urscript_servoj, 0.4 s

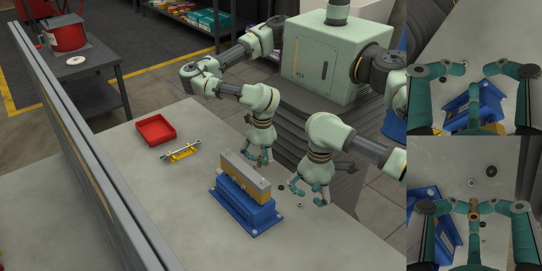R joints 78 9 -89 119 -140 116 111, 337 32 55, 1 0 -100, -77 64 -1, 12, tips 0 -15 132, 11 6 132, -13 7 132. L joints 76 58 -81 138 -135 114 117, 339 247 72, 0 0 -100, 24 97 0, 31, tips 0 23 132, 20 -12 132, -20 -12 132. Torso joints 324. Base. Camera 893 621 777, -40 -69 -60, -83 55 -7
servoj([1.3676, 0.1511, -1.5567, 2.0789, -2.4458, 2.0327, 1.9361]) # right
rq_move(233) # right
set_thumb([0.000, -0.015, 0.132]) # right
set_index([0.011, 0.006, 0.132]) # right
set_middle([-0.013, 0.007, 0.132]) # right
servoj([1.3212, 1.0144, -1.4204, 2.4038, -2.3644, 1.9898, 2.0480]) # left
rq_move(200) # left
set_thumb([0.000, 0.023, 0.132]) # left
set_index([0.020, -0.012, 0.132]) # left
set_middle([-0.020, -0.012, 0.132]) # left
set_torso([0.324])
set_base([0.000, 0.000, 0.0000])

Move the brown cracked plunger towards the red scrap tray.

servoj([1.3560, 0.5714, -1.5763, 2.3419, -2.4337, 1.9695, 1.8198]) # right
rq_move(255) # right
set_thumb([0.000, -0.008, 0.127]) # right
set_index([0.001, 0.001, 0.125]) # right
set_middle([-0.004, 0.002, 0.125]) # right
servoj([1.2713, 0.6938, -1.4561, 2.3899, -2.4908, 2.0728, 2.3004]) # left
set_thumb([0.000, 0.023, 0.133]) # left
set_base([0.000, 0.000, 0.0002])
